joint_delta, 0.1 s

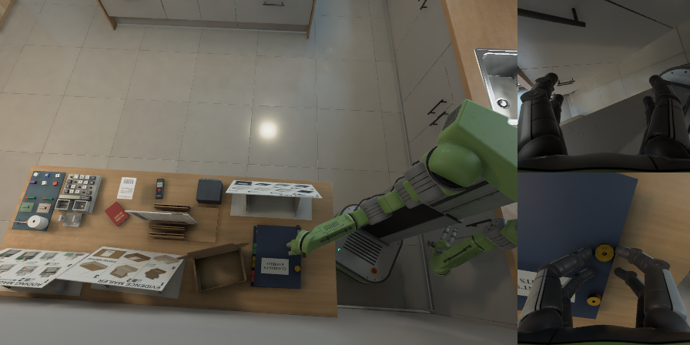R joints 35 -15 37 68 35 -110 -131, 373 -407 821, 0 0 -100, -66 75 0, 33, tips 18 -24 147, 18 25 146, -18 24 147, -18 -24 146. L joints -13 -40 20 55 39 -111 -138, -102 225 698, -81 13 -57, 57 -2 -82, 126, tips 19 74 147, 18 -74 146, -18 -74 147, -18 74 147. Torso joints 824. Base. Camera 596 -492 2199, -31 -19 -93, -52 85 0

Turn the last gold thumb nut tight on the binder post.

R502474525502507495207491t500505500i500495500m500495500r500503500 L499504476531509484509500t500500500i500500500m500500500r500500500 T497 B500500500
